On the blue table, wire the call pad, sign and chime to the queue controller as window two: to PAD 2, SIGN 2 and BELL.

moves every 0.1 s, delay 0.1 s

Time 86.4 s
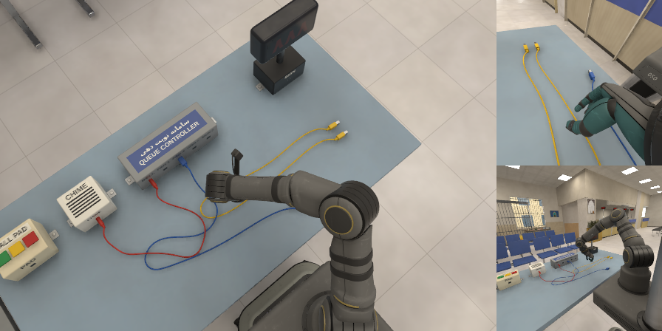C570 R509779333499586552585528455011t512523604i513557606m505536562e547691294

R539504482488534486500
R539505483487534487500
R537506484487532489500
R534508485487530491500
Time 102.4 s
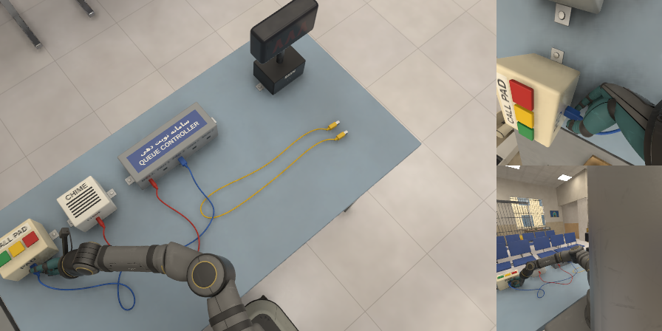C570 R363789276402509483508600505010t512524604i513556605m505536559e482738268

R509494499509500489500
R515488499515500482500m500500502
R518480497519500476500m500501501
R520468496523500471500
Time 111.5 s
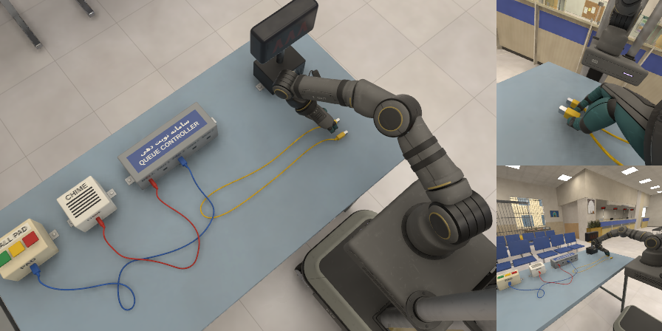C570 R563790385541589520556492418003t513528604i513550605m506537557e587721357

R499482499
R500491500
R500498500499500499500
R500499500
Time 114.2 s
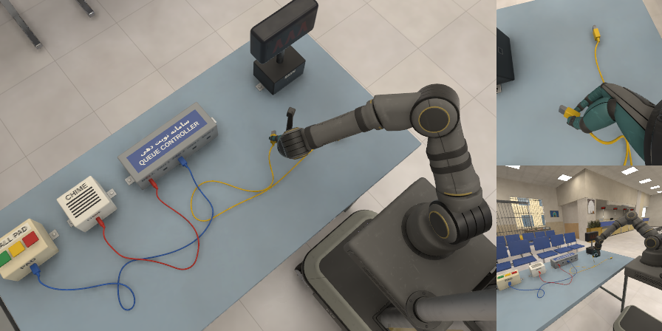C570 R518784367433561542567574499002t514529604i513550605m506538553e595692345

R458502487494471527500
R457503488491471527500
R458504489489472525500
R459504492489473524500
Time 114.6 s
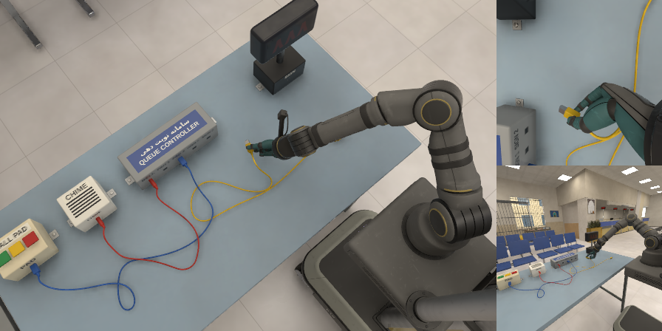C570 R499784360406533504533594511002t514529604i513550605m506538553e599699352

R463505496489477520500
R467507503490481517500
R473513512492487511500
R478517519495493507500
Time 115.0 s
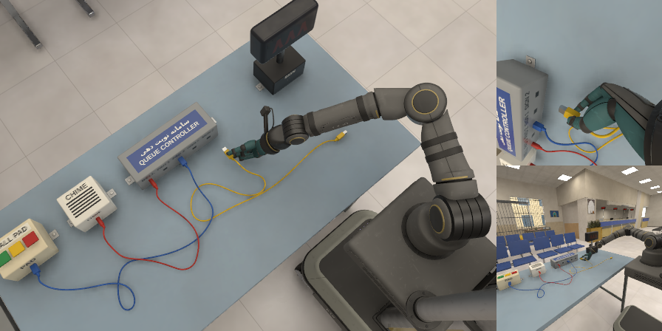C570 R488785357403513478512599505002t514529604i513550605m506538553e603720363

R483515521
R487509518
R492503512
hold
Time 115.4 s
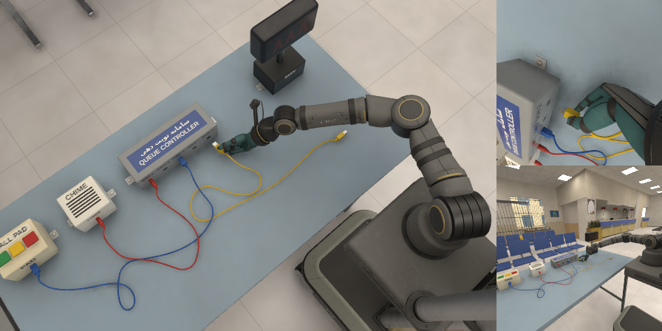C570 R481789364404508474508600503002t514529604i513550605m506538553e600738364

Rt500507498i501493498
R501500501t500504499i501496499m500499501
Rm500499502
R500500501
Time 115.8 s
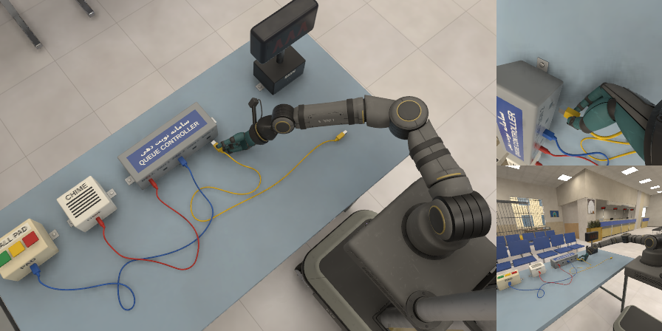C570 R481789364404508474508600503003t514529604i513550605m506538553e600739364

R497499503503502501500m500500502
R494499504505503502500
R494498505505503502500
R495499505
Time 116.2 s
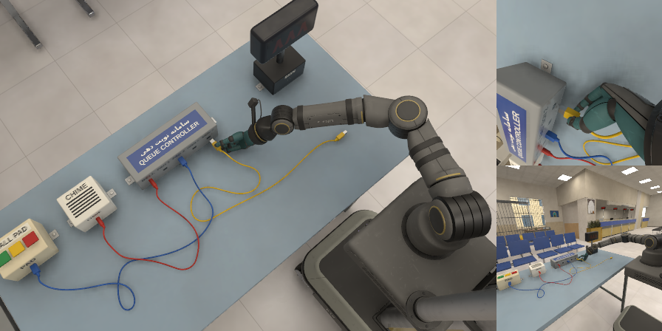C570 R479789366403508477507600506003t514528605i514550605m506537555e599737363

R496499506
R496500505
R497500504
R497500504
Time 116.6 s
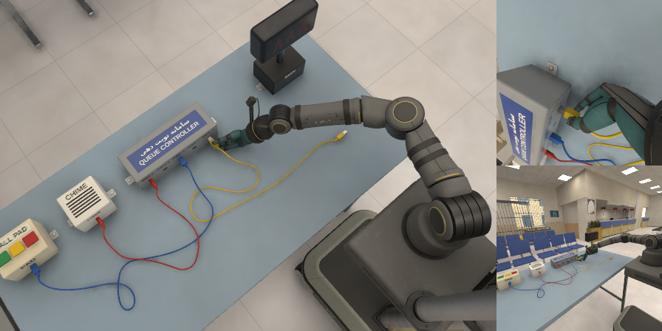C570 R478789368403508478506600508003t514528604i514550605m506537555e597738363

hold
R499499502
Rt502505498i501494498
Rt502506498i501492498
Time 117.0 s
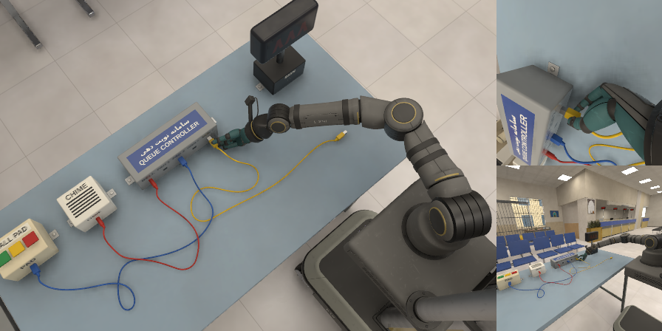C570 R477789368403508478506600507002t513529604i513550606m506537555e596738362

Rt502507498i501491497m500500499
Rt502511497i502487496
R499499502t503522491i504478490
R498498503t505533482i507468480
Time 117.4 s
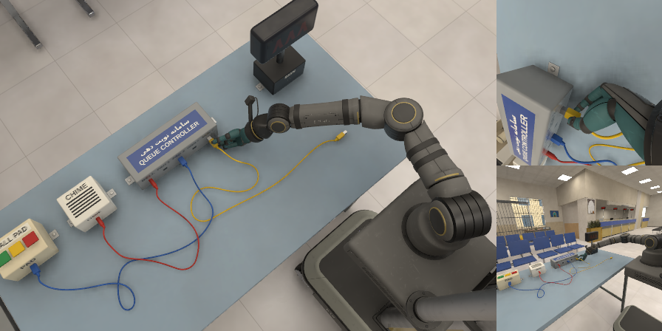C570 R477789368403508478506600507001t513529604i513549605m506537555e596738362

R496497504i507467479m500500499
R495496505t506533481
R495496506m500500499
R495496506
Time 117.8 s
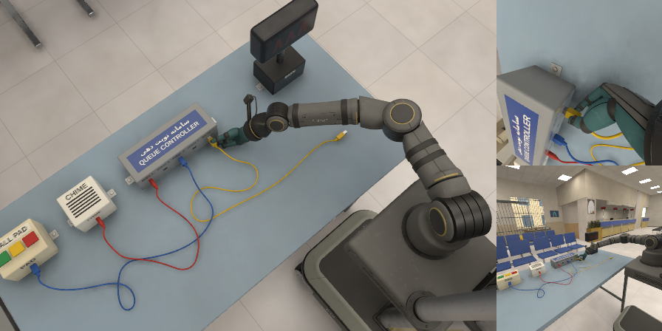C570 R476789369403508477507600507000t513531604i513549605m506537554e595739362

R495496506
R494496507
R494497507t506531483m500500499
R494497508
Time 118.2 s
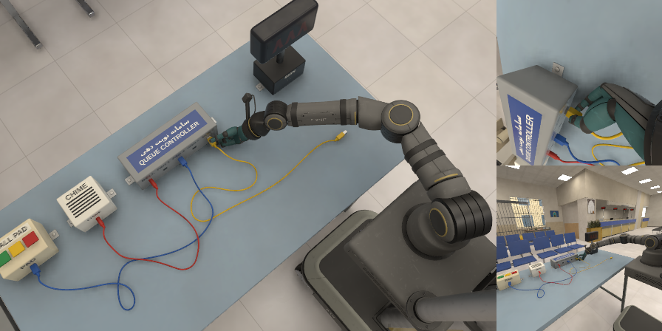C570 R475788369403508477507599507000t512532603i513550605m506537553e594739362

hold
hold
hold
R498498503
R500499501
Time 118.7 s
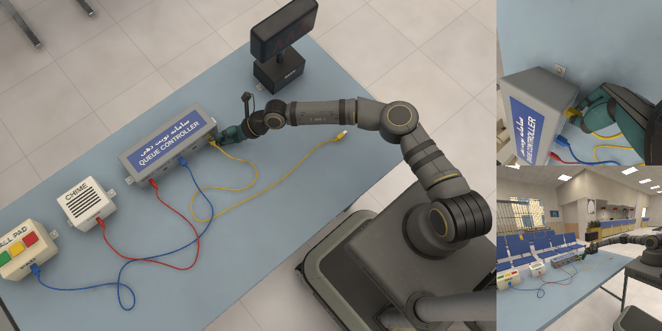C570 R475788370403509477507599507000t512532603i513550605m506537553e594740361

R501499500
R502499499
hold
Ri508465478
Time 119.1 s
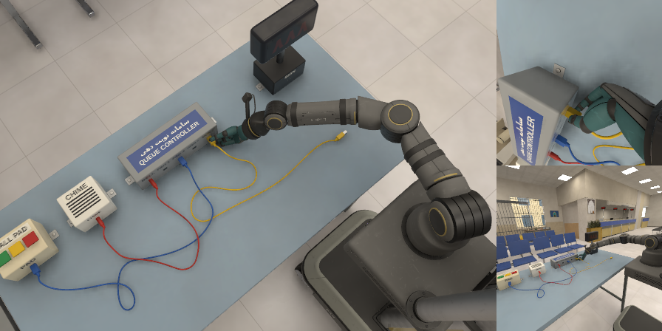C570 R475789370403508478506600507000t514531603i513550605m506537553e595739362

Rt504528485i507467481
Rt503522491i505474487m500501499
Rt503515495i504480492
Rt502513495i503483493
Rt501505498i501494498m500499500
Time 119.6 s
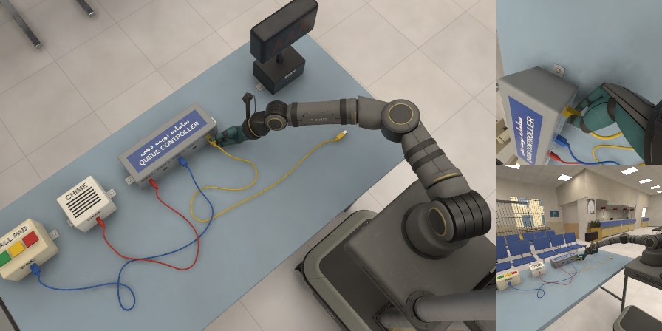C570 R475789370403508478506600507001t514531604i513550605m506538552e595739362

Rt500500499i500501500m500499501
Rt500499500i500501500
Rt500499500i500501500
Rt500498500i500501500
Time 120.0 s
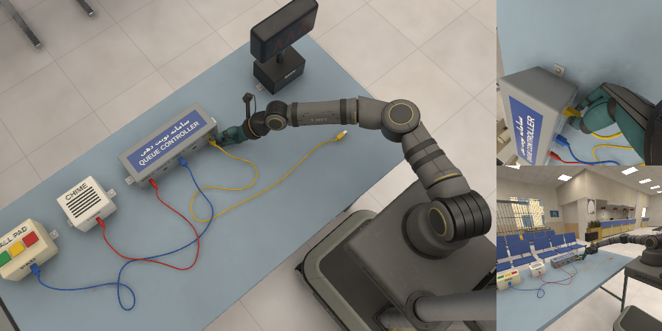C570 R475788370403508478506600507004t514528604i513553606m506537553e595739362

Rt500496500i500503500
Ri500504499
R501500500i500502500m500500501
Rt500498500m500499505
R501500500501500499500t499499500i500499500m500498506
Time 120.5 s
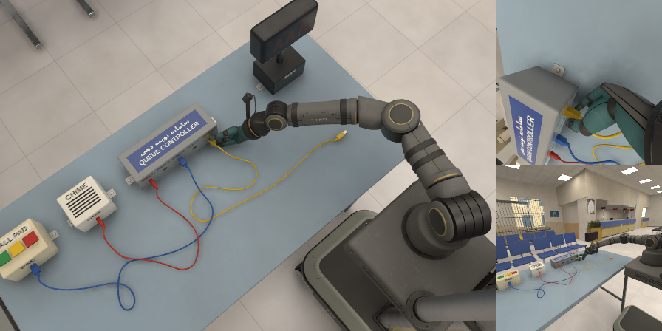C570 R476788370403508478506600507009t514525604i513556606m506537553e595739362

R504497500504500494500m499499506
R508494499509500488500t499499501
R514487499514500481500m499501503
R518480498519500476500m500500502
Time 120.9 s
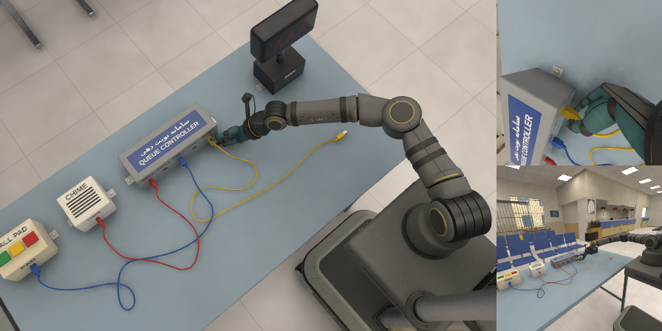C570 R477788369404518479515598514009t513524604i513555605m505536560e594735362

R520468496523500471500m500500502
R521462494525501469500t500498500i500501500m500501501
R526470495520508473500m500501501
R532484497514516480500
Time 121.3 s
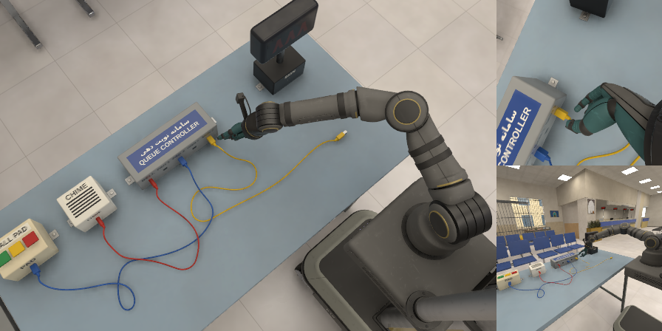C570 R485778368416554489546579540011t513523605i513556605m505536562e589715356

R541497499509524484500
R548501500508529483500
R554502499507533481500
R556502500506535479500
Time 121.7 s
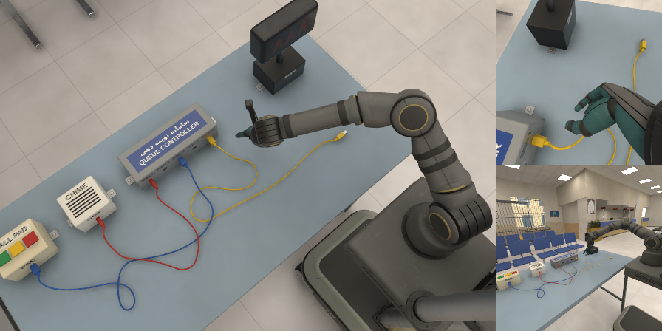C570 R500777369431570520572562531012t513522605i513557605m505537562e588703349

R557503500503536478500
R557503501501536478500
R557503501498536478500
R557504502496536478500
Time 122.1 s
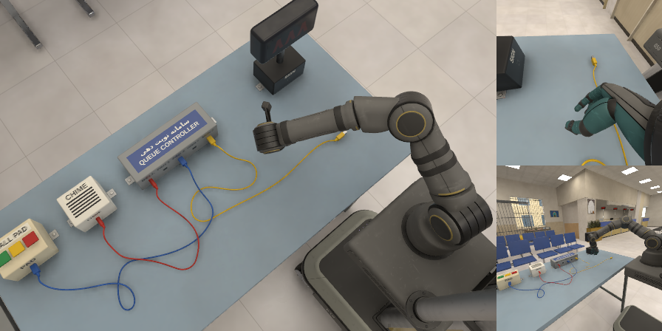C570 R525778371471583548592537491012t513521605i513557605m505537562e585701345

R557504503493536478500
R556504504492535479500
R555505505490534481500
R552508505489533483500
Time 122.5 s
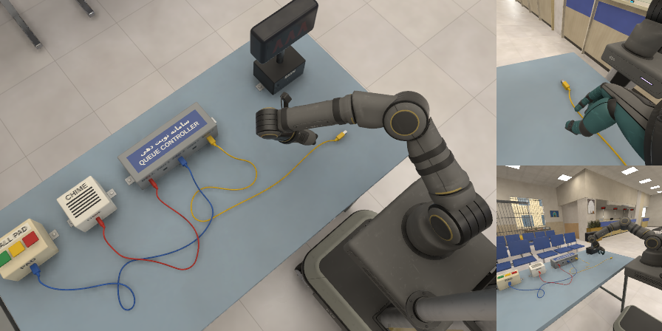C570 R543780372509588546588514454012t513521605i513557605m505537562e585704348

R545511505489529486500
R537514504490524489500e512521517
R529518503493515494500
R524519501
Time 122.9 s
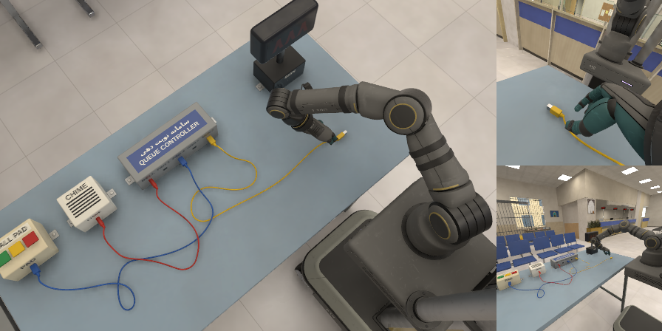C570 R561785373538589525566493425012t513521605i513557605m505537562e590712355

R515514500
hold
hold
hold
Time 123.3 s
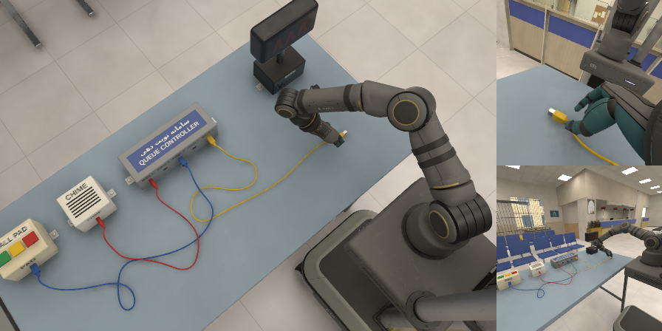C570 R565788373539589524565492424012t513521605i513557605m505537562e592712356

R506506505500500499500
R511512509
R513517510
R509515507
R505510503
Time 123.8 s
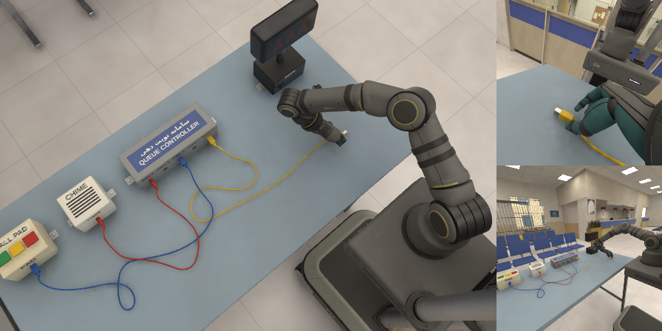C570 R568792375540589524565491424012t513521605i513557605m505537562e592714357

hold
hold
Rt500504500i500497500
Rt500506500i500495500
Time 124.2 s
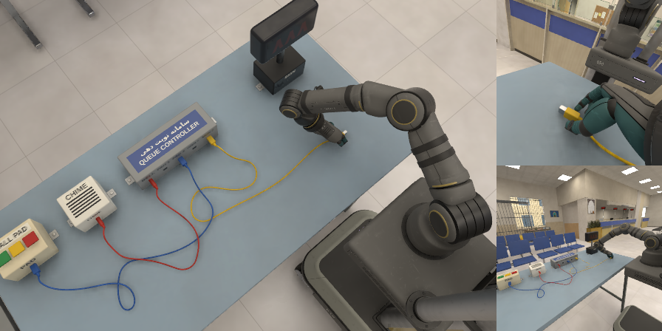C570 R569794376540589524565491424012t513522605i513557605m505537562e592715358

Rt500506500i500495500
Rt499506500i500494500
Rt500505500i501494500
Rt500502500i501497500
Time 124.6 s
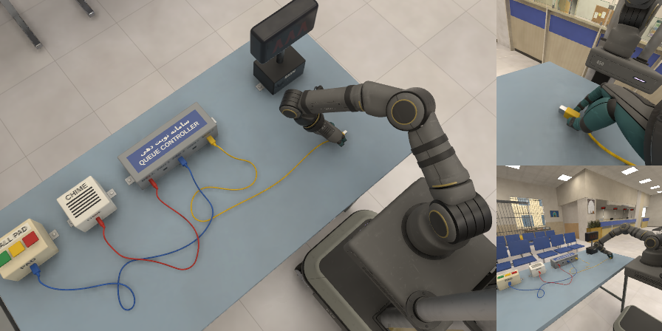C570 R569795376540589524565491424003t513528605i513551606m505537562e592715358

R500500501t500505498i501495498
Rt500509496i501491496m500500497
Rt501508497i501492497
R500496500t500505499i500496499
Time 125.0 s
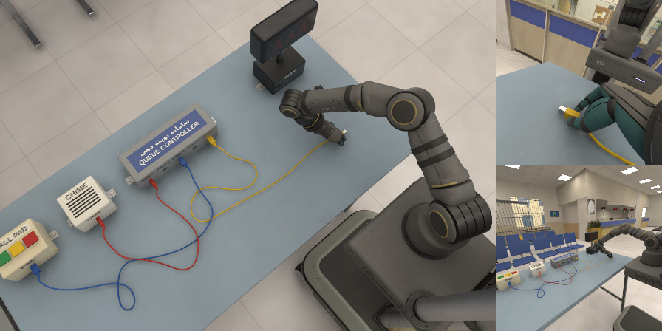C570 R569795376540589524565491424002t513529604i513550605m505537561e592715358

R500491499t501505499m500500497
R499483499
R498477498m500500497
R498473498
